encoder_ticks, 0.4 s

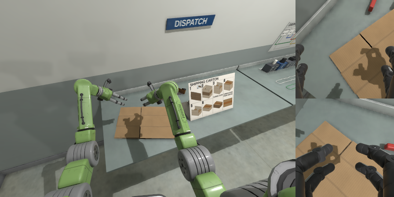R joints -8 -9 82 37 45 -89 88, 653 -38 219, 52 38 -77, 60 -80 1, 36, tips 18 -26 146, 18 26 146, -18 26 146, -18 -26 146. L joints 9 18 39 62 66 -110 81, 694 168 219, 48 -44 -76, -68 -73 0, 126, tips 18 74 147, 18 -74 147, -18 -74 147, -18 74 147. Torso joints 784. Base. Camera 115 -5 783, 70 -5 -72, -7 -100 0
1955,1949,2979,2473,2556,1037,3049,36,18,-26,146,18,26,146,-18,26,146,-18,-26,146,2154,2253,2488,2751,2804,793,2975,126,18,74,147,18,-74,147,-18,-74,147,-18,74,147,784,0,0,2048

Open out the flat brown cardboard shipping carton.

1955,1949,2980,2473,2557,1036,3050,36,18,-26,146,18,26,146,-18,26,146,-18,-26,146,2154,2255,2486,2753,2806,790,2977,126,18,74,147,18,-74,147,-18,-74,147,-18,74,147,742,0,0,2048
